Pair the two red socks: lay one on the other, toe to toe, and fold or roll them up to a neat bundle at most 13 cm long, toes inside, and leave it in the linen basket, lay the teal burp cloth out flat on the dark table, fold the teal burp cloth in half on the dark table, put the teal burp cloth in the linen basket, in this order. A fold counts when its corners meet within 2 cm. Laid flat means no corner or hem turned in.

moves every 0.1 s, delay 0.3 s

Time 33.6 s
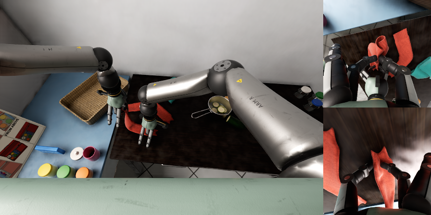C558 R486687333500600500463500407013t500482644i523601630m500513645r477601630e546572320 L451654344500600499537500593000t500511643i523413641m500495643r477413641e395550310 E500557

Rt500516493i500493505m500480489r500493505
Rm500479489
Rt500517492m500477488
Rt500518491i500496503m500477487r500496503
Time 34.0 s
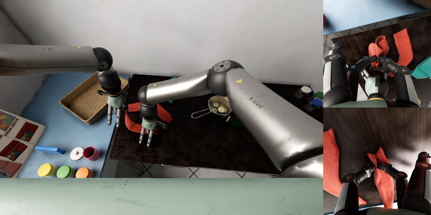C558 R487688333500600500463500407000t500488642i523594637m500506642r477594637e546572319 L451654344500600499537500593000t500511643i523413641m500495643r477413641e395550310 E500557

Ri500495503m500476486r500495503
Ri500497502r500497502
Ri500500499r500500499
Ri500499500r500499500
R502494499i500498501r500498501
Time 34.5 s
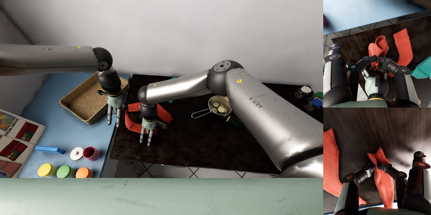C558 R487688333500600500463500407000t500489643i523587641m500506643r477587641e546572319 L451654344500600499537500593000t500511643i523413641m500495643r477413641e395550310 E500557

R504485498i500495502r500495502
R506478497
R507476496i500496502r500496502
R509473495i500497502r500497502
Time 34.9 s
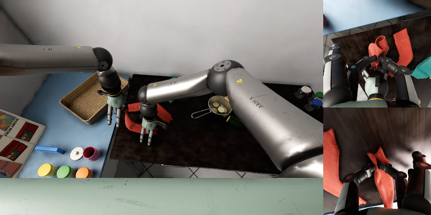C558 R487687333500600500463500407000t500489643i523585642m500505643r477585642e546572320 L451654344500600499537500593000t500511643i523413641m500495643r477413641e395550310 E500557

R512469494
R516466493
R517465492
R518464492i500500499r500500499
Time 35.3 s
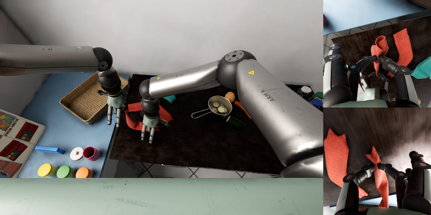C558 R489676331500600500463500407000t500489643i523580644m500505643r477580644e552565322 L451654344500600499537500593000t500511643i523413641m500495643r477413641e395550310 E500557

R519464491
R514472493e513480501
R507487496
hold
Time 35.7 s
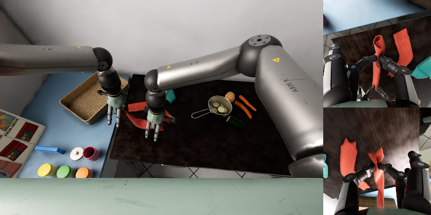C558 R496661329499600501463500407000t500489643i523578645m500505643r477578645e562556323 L451654344500600499537500593000t500511643i523413641m500495643r477413641e395550310 E500557

Ri500499501r500499501
hold
hold
hold
